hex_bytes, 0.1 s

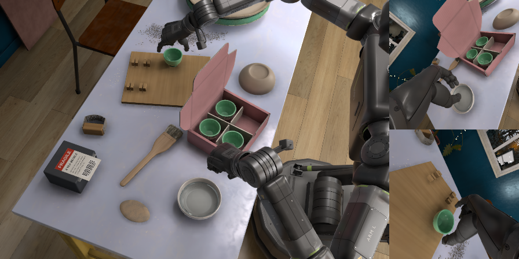R -43 1023 1027, -3 97 26, -100 0 -9, 59, tips 15 -4 124, 14 97 125, 6 44 74, -10 40 66, -21 39 59. L 119 922 482, 0 100 0, 58 0 -82, 20, tips 15 -29 125, 24 -64 125, 7 -64 126, -10 -40 66, -21 -39 59. Base. Camera 1114, 3 83 55, 100 -4 0

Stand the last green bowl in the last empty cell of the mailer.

807805834800800800634800800800800800800800800800800800800800800800800800800800800800CA0800800800800800800800800800800800800800800800800800800
